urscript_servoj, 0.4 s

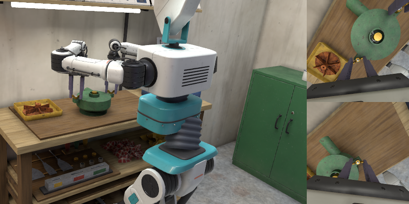R joints 81 16 -77 74 -101 98 106, 531 -68 115, 0 0 -100, -76 -65 0, 41. L joints 88 26 -88 75 -92 91 0, 548 148 115, 0 0 -100, -76 -65 0, 40. Torso joints 316. Base. Camera -802 1047 708, 63 -70 -34, -71 -70 12
servoj([1.4149, 0.2721, -1.3421, 1.2881, -1.7656, 1.7054, 1.8431]) # right
rq_move(173) # right
servoj([1.5355, 0.4579, -1.5335, 1.3124, -1.6084, 1.5883, -0.0048]) # left
rq_move(175) # left
set_torso([0.316])
set_base([0.000, 0.000, 0.0000])

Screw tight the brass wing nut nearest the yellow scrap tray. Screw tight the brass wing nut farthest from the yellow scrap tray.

servoj([1.4147, 0.2745, -1.3434, 1.2933, -1.7675, 1.7034, 1.8398]) # right
rq_move(144) # right
servoj([1.5346, 0.4564, -1.5325, 1.3124, -1.6101, 1.5860, 0.0063]) # left
rq_move(144) # left
set_base([0.000, 0.000, 0.0002])
